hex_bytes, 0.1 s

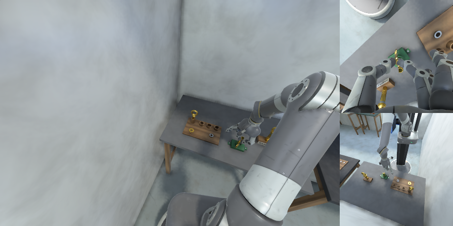R 460 760 476, 0 100 0, -46 0 89, 0, tips 0 -13 175, 30 94 176, 0 9 178, -30 95 176. Base. Camera 906, 0 73 68, 100 0 0

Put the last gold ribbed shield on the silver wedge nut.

6FB7968027E880873CFF6800800800800800800800800800800800800800800800
